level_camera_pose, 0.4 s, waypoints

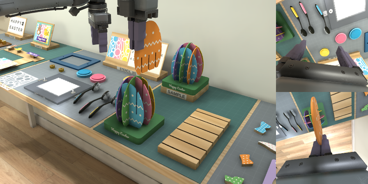R 0 197 650, 0 100 0, 73 0 -68, 6. L -143 287 939, 0 100 0, -39 0 92, 94. Base. Camera 491, 1 46 89, 100 -1 0
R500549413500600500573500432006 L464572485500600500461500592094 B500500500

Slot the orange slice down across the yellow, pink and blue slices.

R498582412499600500580501441000
